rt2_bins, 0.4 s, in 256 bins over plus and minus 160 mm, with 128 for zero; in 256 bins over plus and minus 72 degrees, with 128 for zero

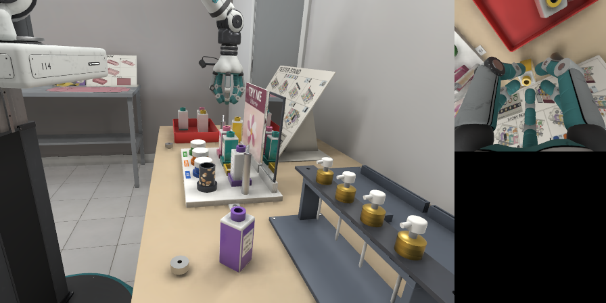R 505 389 149, 0 0 -100, 93 37 0, 35, tips 0 -25 146, 24 -8 146, 15 21 146, -15 21 147, -23 -8 146. Base. Camera 568 -597 299, -5 94 -33, 100 7 3

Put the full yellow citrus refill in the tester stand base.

0 152 116 119 127 128 84 199 128 128 128 128 128 128 128 128 128 128 128 128 128 128 128 128 128 128
